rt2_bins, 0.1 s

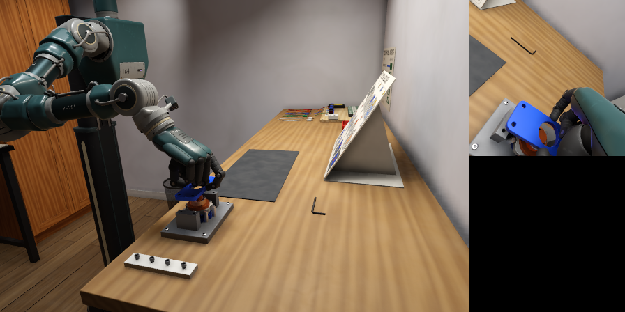R 549 -397 72, 0 1 -100, 100 3 0, 24, tips 16 20 106, 17 73 107, 7 45 63, -10 43 56, -22 41 51. Base. Camera 832 -896 318, -35 89 -30, 94 35 -6

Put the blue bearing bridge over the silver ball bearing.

0 128 128 128 128 128 128 232 128 128 128 128 128 128 128 128 128 128 128 128 128 128 128 128 128 128
